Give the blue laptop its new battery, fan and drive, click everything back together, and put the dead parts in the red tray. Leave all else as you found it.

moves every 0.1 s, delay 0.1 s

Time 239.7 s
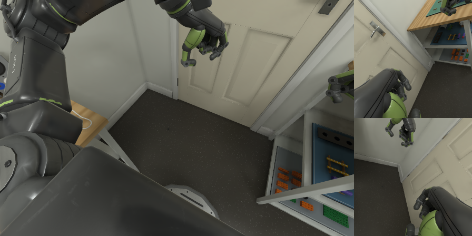C556 R582556294500600501461500592018t517524606i517570608m507544574r490540566l479539559e631531211 L518556333500600500412500453025t516481606i516425608m506456575r490460566l479461560e427537335 E527555

hold
hold
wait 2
R496493496 L493500495
R491487493500499500500 L486502491
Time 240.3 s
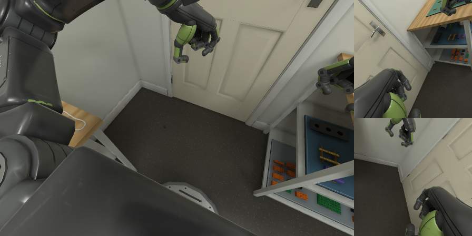C556 R580556296500600501458500591018t517524606i517570608m507544574r490540566l479539559e631530215 L515556333500600500413500451025t516481606i516425608m506456575r490460566l479461560e424537333 E525556

R485478489500498500500 L479503486
R481471485500497500500 L475504483
R478465482500497500500 L478503485
R476462480499497500500 L484502490
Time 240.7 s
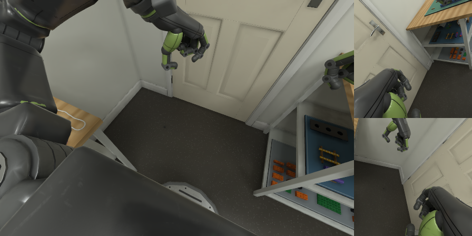C556 R575547292500600501456499590018t517524606i517570608m507544574r490540566l479539559e630527215 L507557328500600500413500451025t516481606i516425608m506456575r490460566l479461560e416539329 E525556

R478465481499497500500e491478504 L492501495
R481470485500497500500e491480502
R486478489500498500500
R491486493499498500500
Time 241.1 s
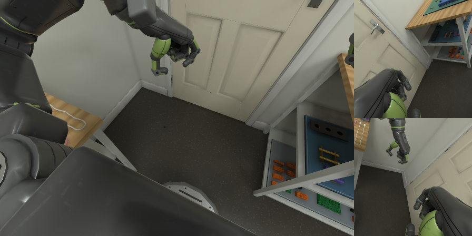C556 R565532285500600501452500588018t517524606i517570608m507544574r490540566l479539559e627518217 L503558325500600500413500451025t516481606i516425608m506456575r490460566l479461560e413539327 E525556

R496493496
R499497499
hold
hold
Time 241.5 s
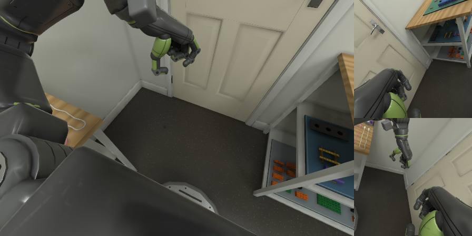C556 R563528283500600500451500587018t517524606i517570608m507544574r490540566l479539559e626515218 L503558325500600500413500451025t516481606i516425608m506456575r490460566l479461560e413539327 E525556

hold
hold
R501500500 L500500500
hold
L500500500
R500500500
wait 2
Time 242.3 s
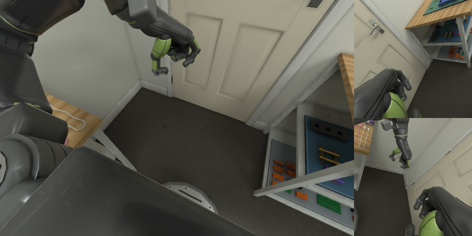C556 R563528283500600500451500587018t517524606i517570608m507544574r490540566l479539559e626515218 L503558326500600500413500451025t516481606i516425608m506456575r490460566l479461560e413539327 E525556

B502500500
B507501500
B514502500
B522503500
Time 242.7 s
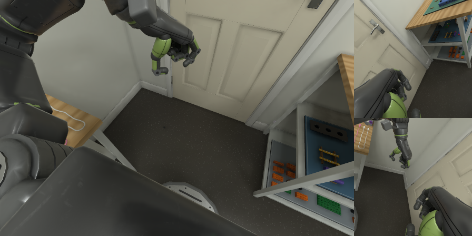C556 R563528283500600500451500587018t517524606i517570608m507544574r490540566l479539559e626515219 L503558326500600500413500451025t516481606i516425608m506456575r490460566l479461560e413540328 E525556

B530505499
B537506499
R500500502500500500500 B543507499
B549507500
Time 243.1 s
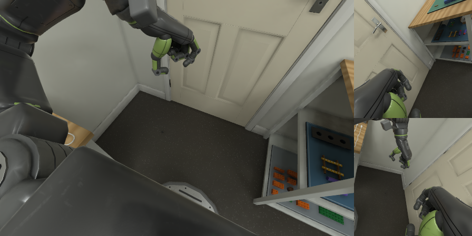C556 R563528283500600500451500587018t517524606i517570608m507544574r490540566l479539559e625516216 L503558326500600500413500451025t516481606i516425608m506456575r490460566l479461560e412540326 E525556

B554508499
B558509499
B562509499
B565510499
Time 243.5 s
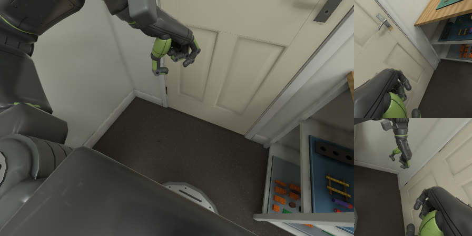C556 R563528283500600500451500587018t517524606i517570608m507544574r490540566l479539559e625516215 L503558326500600500413500451025t516481606i516425608m506456575r490460566l479461560e412539324 E525556

B566510499
B567510499
B568510499
B567510499
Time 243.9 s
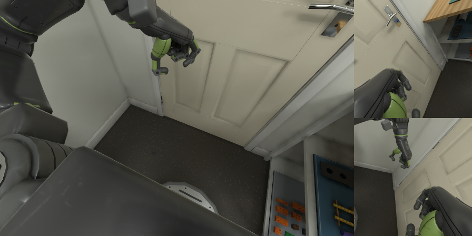C556 R563528283500600500451500587018t517524606i517570608m507544574r490540566l479539559e625515214 L503558326500600500413500451025t516481606i516425608m506456575r490460566l479461560e412539324 E525556

B565510499
B563510500
B560509500
B556508499
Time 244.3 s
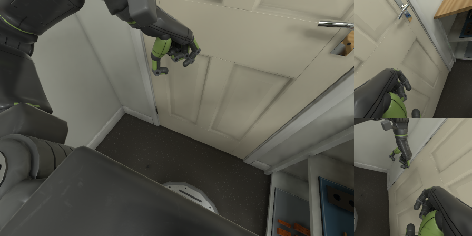C556 R563528283500600500451500587018t517524606i517570608m507544574r490540566l479539559e625515214 L503558325500600500413500451025t516481606i516425608m506456575r490460566l479461560e412539324 E525556

B551508499
B546507499
B539506499
B532505500
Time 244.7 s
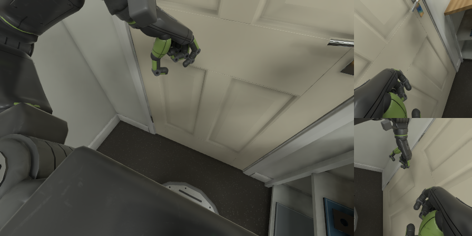C556 R563528283500600500451500587018t517524606i517570608m507544574r490540566l479539559e625515215 L503558325500600500413500451025t516481606i516425608m506456575r490460566l479461560e412539324 E525556

B526504500
B519503500
B510502500
hold
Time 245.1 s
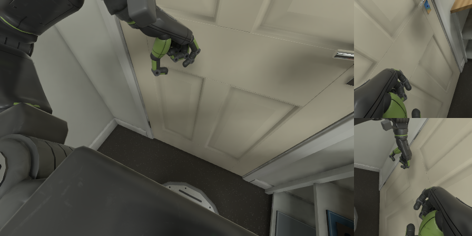C556 R563528283500600500451500587018t517524606i517570608m507544574r490540566l479539559e625515217 L503558325500600500413500451025t516481606i516425608m506456575r490460566l479461560e412539326 E525556

hold
hold
hold
hold
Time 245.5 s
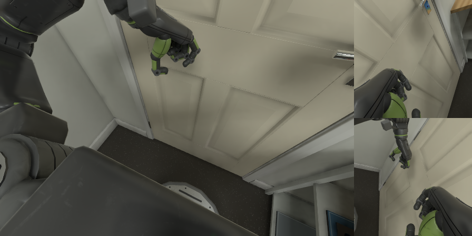C556 R563528283500600500451500587018t517524606i517570608m507544574r490540566l479539559e626515218 L503558326500600500413500451025t516481606i516425608m506456575r490460566l479461560e413539328 E525556

hold
hold
hold
L497507499500498500500t500498500i500501500
L494516500500495500500t500496499i501505498m500500499r500500499l500500499
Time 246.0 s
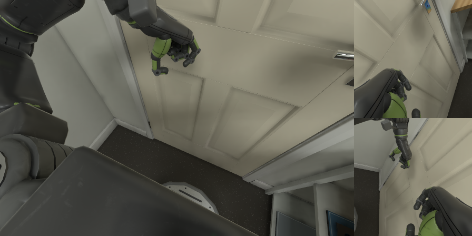C556 R563528283500600500451500587018t517524606i517570608m507544574r490540566l479539559e626515218 L503558326500600500413500451025t516481606i516425608m506456575r490460566l479461560e413539327 E525556

L492523503500492500500t500496500i500504500r501500500
L492529507500490500500t500496499i500505499r500500499
L493534514500489500500t500499501i500500501r500500501
L494537520500488500500t501497500i501505499r500500499
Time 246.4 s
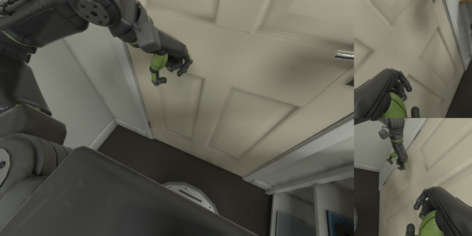C556 R563528283500600500451500587018t517524606i517570608m507544574r490540566l479539559e626515218 L500568327500600500419500441019t516477606i517430607m506456574r491460566l479461559e408544325 E525556

L495539525500487500500t501501501i500499501m500500501r500500501l500500501
L495540528500487500500t500501500
L494540527501487500500
L493540524501487500500
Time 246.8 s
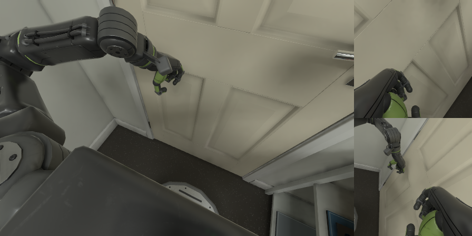C556 R563528283500600500451500587018t517524606i517570608m507544574r490540566l479539559e626515218 L497585338500600499432499427018t517476607i517431608m506456574r490460566l478461560e405551323 E525556

L491540518500487500500
L488540512500487500500e495509495
L485539505500488500500
L482538501500488500500
